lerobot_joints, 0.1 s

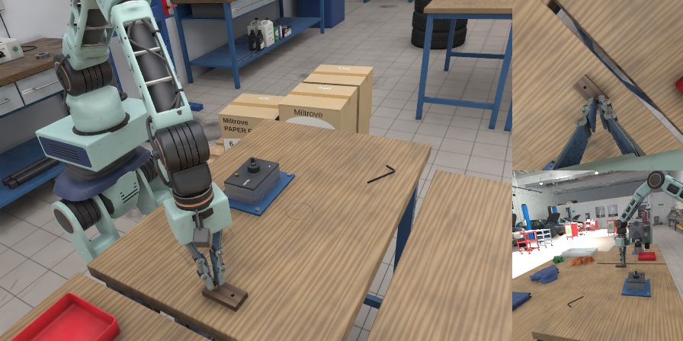R joints 14 47 -13 90 13 45 -2, 534 -213 925, -1 1 -100, -51 -86 0, 8. Torso joints 437. Base. Camera 928 -589 1477, -49 69 -53, 85 52 -11
{"j1.pos": 14.2, "j2.pos": 46.9, "j3.pos": -12.6, "j4.pos": 90.4, "j5.pos": 13.5, "j6.pos": 44.6, "j7.pos": -2.2, "grip.pos": 6, "t1.pos": 437.4, "forward.pos": 0.0, "left.pos": 0.0, "turn_left.pos": 0.0}

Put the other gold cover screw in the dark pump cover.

{"j1.pos": 14.7, "j2.pos": 44.6, "j3.pos": -11.9, "j4.pos": 90.4, "j5.pos": 11.8, "j6.pos": 46.7, "j7.pos": -5.5, "grip.pos": 0, "t1.pos": 437.4, "forward.pos": -0.1, "left.pos": 0.2, "turn_left.pos": 0.0}
